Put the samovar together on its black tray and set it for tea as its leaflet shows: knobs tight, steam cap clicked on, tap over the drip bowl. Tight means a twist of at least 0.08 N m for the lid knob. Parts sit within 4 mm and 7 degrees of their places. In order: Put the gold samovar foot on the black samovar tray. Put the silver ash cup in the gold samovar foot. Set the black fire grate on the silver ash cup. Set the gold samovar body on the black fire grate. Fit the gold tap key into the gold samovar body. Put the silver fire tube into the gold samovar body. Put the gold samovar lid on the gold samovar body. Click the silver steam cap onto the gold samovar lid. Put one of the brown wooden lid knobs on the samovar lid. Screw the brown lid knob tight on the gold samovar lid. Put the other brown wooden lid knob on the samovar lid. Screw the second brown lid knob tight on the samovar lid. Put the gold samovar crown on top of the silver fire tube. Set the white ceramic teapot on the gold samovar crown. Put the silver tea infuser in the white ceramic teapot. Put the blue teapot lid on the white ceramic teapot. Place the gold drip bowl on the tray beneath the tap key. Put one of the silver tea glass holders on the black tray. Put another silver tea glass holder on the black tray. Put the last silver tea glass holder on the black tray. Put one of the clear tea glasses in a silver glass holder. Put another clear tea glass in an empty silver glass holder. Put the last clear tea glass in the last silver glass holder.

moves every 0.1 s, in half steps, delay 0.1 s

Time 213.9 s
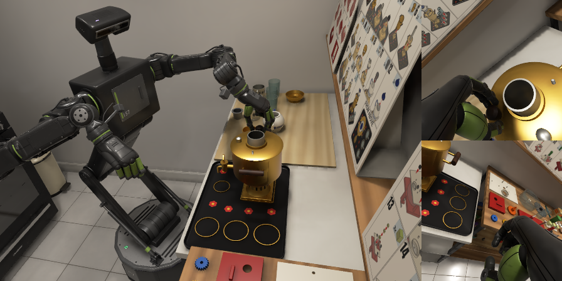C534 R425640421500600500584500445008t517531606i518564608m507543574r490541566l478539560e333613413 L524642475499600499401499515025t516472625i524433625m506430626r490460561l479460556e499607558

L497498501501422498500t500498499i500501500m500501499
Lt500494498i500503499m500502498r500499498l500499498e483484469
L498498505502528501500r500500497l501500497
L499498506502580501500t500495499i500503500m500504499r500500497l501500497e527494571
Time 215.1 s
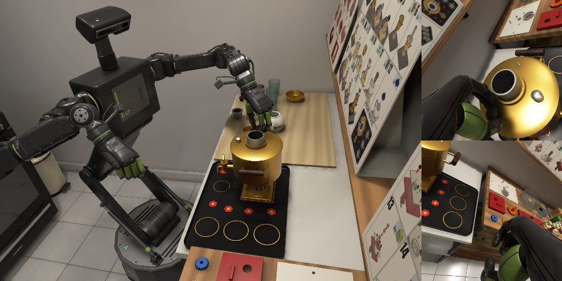C534 R425640422500600500584500445008t517531606i518564608m507543574r490541566l478539560e333613413 L524642475500600500442500581020t516468624i523435625m506432625r490459558l478459553e501610570

Lt499497499r500499500l500500501
Lt500498500m500501500l500500501
L500498504500498500500t500500499i500501500m500500499r500501500l500501500
L499498502500472500500t500502500i500498500m500498500r500501500l500500499
L499498502500428500500t500504500i500495500m500496500e495492463
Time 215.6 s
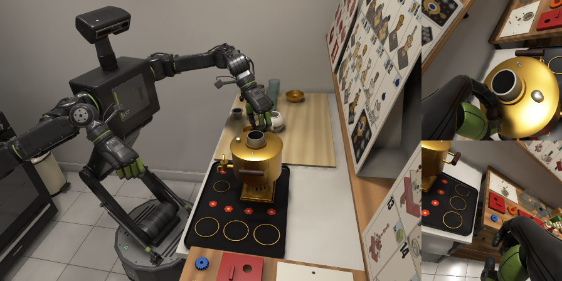C534 R425640421500600500584500445008t517531606i518564608m507543574r490541566l478539560e333613413 L524642475499600500436500577022t516470624i524435625m506431625r490459558l478460553e501609569

L500498500500398500500i500496500
L498498499501390498500m500499500
L499498497501388498500t499496500i500505500m500506500r500501508l501502507
L501498498501386498500i500505500m500511500e461480395
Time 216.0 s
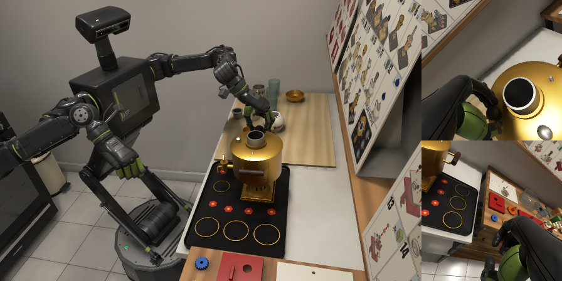C534 R425640421500600500584500445008t517531606i518564608m507543574r490541566l478539560e333613413 L524642475499600499400499510027t515472624i524432625m506429626r490459560l478460554e498607554

L499498502503412499500t500495500i500505500m500506500
L498496504503456499500t500501500i500505500m500499499
L498498505501490498500i500505500e493492486
L499498506500502500500t501494498i500502499m500507498
